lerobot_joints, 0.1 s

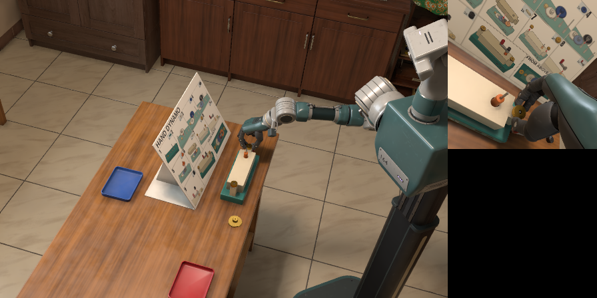R joints -39 24 41 115 27 -58 23, 262 -508 88, 1 0 -100, 75 -66 1, 17, tips 16 31 124, 24 64 125, 5 63 125, -10 43 56, -22 42 51. Torso joints 805. Base. Camera 983 747 1481, -31 -64 -70, -92 39 6
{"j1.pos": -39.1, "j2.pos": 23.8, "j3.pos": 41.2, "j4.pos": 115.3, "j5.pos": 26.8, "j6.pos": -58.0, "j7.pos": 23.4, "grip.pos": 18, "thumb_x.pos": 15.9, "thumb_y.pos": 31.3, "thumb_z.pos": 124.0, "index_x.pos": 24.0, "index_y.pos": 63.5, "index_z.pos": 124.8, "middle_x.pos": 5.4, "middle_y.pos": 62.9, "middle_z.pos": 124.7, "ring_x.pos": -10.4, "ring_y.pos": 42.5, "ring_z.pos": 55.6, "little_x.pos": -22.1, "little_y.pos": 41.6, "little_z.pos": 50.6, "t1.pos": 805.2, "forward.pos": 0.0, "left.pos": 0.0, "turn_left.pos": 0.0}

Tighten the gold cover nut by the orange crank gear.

{"j1.pos": -39.1, "j2.pos": 23.8, "j3.pos": 41.2, "j4.pos": 115.3, "j5.pos": 26.8, "j6.pos": -58.1, "j7.pos": 23.4, "grip.pos": 19, "thumb_x.pos": 16.2, "thumb_y.pos": 30.1, "thumb_z.pos": 124.1, "index_x.pos": 24.0, "index_y.pos": 65.2, "index_z.pos": 124.9, "middle_x.pos": 5.4, "middle_y.pos": 64.0, "middle_z.pos": 124.8, "ring_x.pos": -10.6, "ring_y.pos": 42.8, "ring_z.pos": 55.4, "little_x.pos": -21.7, "little_y.pos": 41.6, "little_z.pos": 50.5, "t1.pos": 805.1, "forward.pos": 0.0, "left.pos": 0.0, "turn_left.pos": 0.0}
